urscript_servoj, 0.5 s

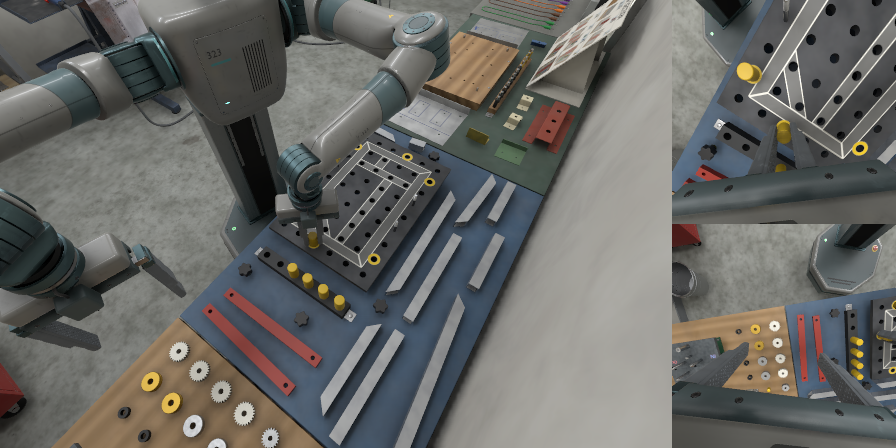R joints 115 60 -98 93 -76 103 -146, 585 -438 259, 0 0 -100, 0 100 0, 128. L joints 101 4 -106 95 100 -74 58, 543 -87 64, 0 0 -100, 50 87 0, 23. Torso joints 673. Base. Camera 899 -263 755, -44 30 -85, 60 80 -2
servoj([2.0155, 1.0420, -1.7175, 1.6290, -1.3344, 1.7939, -2.5445]) # right
rq_move(0) # right
servoj([1.7653, 0.0713, -1.8525, 1.6550, 1.7465, -1.2912, 1.0131]) # left
rq_move(209) # left
set_torso([0.673])
set_base([0.000, 0.000, 0.0000])

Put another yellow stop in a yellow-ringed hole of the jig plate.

servoj([1.7620, 0.0704, -1.8542, 1.6518, 1.7449, -1.2906, 1.0111]) # left
rq_move(180) # left
set_base([0.000, 0.000, -0.0002])
